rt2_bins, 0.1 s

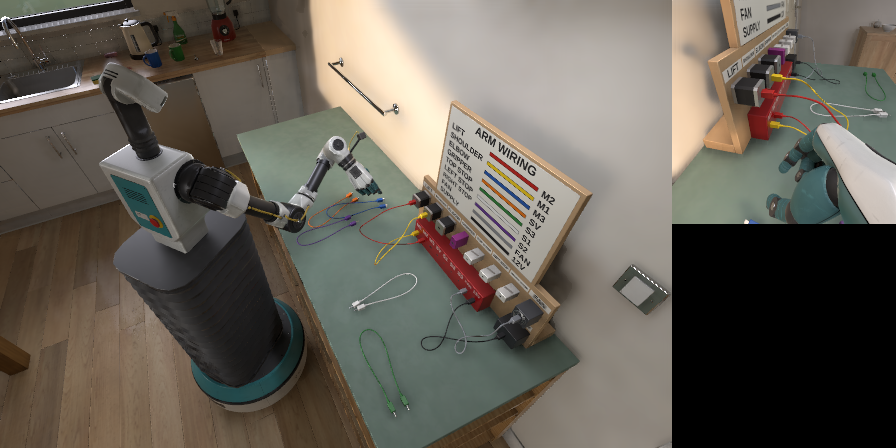R 499 -474 137, 40 -42 -82, -71 -71 2, 14, tips 15 26 124, 15 68 125, 6 43 74, -10 40 66, -22 39 59. Base. Camera -481 -854 1039, 60 35 -72, 45 -89 -6

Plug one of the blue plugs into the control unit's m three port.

0 132 137 116 128 125 122 216 128 128 128 128 128 128 128 128 128 128 128 128 128 128 128 128 128 128
